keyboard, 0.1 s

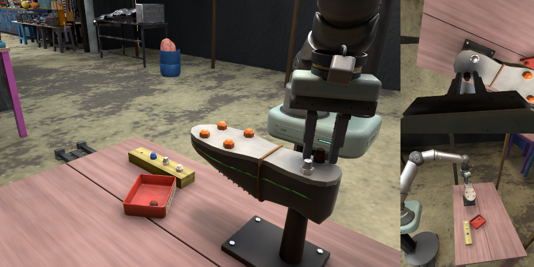R 188 214 426, 0 100 0, -97 0 26, 27. Base. Camera 430, 1 40 92, 100 -2 0

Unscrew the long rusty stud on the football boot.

> x27
